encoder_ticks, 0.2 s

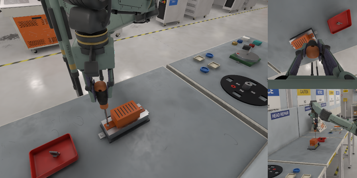R joints -27 118 80 83 63 103 -34, 719 -173 225, 0 0 -100, -46 -89 0, 31. Torso joints 605. Base. Camera 1000 -266 499, -60 44 -67, 56 83 4
1735,3387,2953,2987,2765,3217,1667,31,605,0,0,2048

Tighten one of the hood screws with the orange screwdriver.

1734,3390,2955,2983,2762,3216,1319,0,603,0,0,2048
